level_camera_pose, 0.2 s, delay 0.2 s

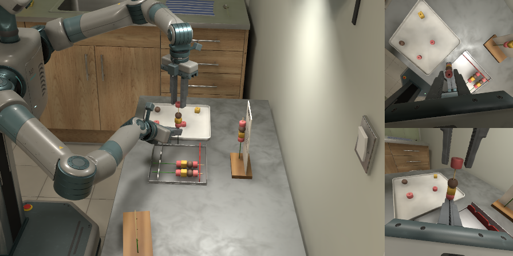R -26 945 1545, 56 43 71, 79 0 -62, 2. L -25 822 1547, -1 100 0, 79 0 -62, 31. Base. Camera 1005, 2 51 86, 100 -3 0
R494736636556543571579500438002 L494706637499600500579500438031 B500500500

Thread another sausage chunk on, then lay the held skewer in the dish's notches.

R494737636556544571579500438000 L494702637499600500579500438031
